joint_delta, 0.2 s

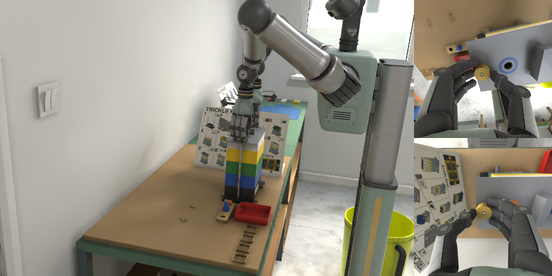R joints 120 29 -109 129 -71 18 94, 395 -102 293, -1 0 -100, -8 100 0, 25, tips 0 -20 145, 23 18 146, 0 22 147, -23 18 146. L joints 131 26 -121 131 -58 20 -95, 391 110 292, 0 0 -100, -26 -96 0, 27, tips 0 22 145, 23 -19 147, 0 -23 147, -23 -19 147. Torso joints 773. Base. Camera 106 1603 739, 26 -92 -29, -96 -29 4

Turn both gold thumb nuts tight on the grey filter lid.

R511499484504517501772485t500500499i500500500m500496499r500500500 L515494480504522499237496t500498499i500500500m500503499r500500500 T501 B500500500
